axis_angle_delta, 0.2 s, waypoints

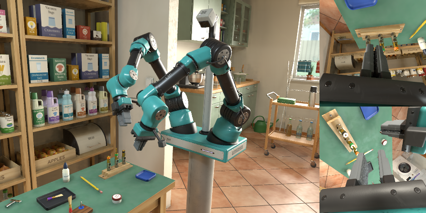R 642 -32 220, 21 53 -82, 0 84 54, 22. L 659 71 140, 7 -42 -90, 97 -17 16, 3. Camera 1364 788 518, -74 -64 -20, -65 76 3

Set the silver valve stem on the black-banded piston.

right position: 0.8 2.4 -1.3; rotation: 0.32 0.27 -0.91 0.3
left position: 0.8 -2.5 1.7; rotation: -0.99 0.08 0.14 10.8; gripper: 0.0
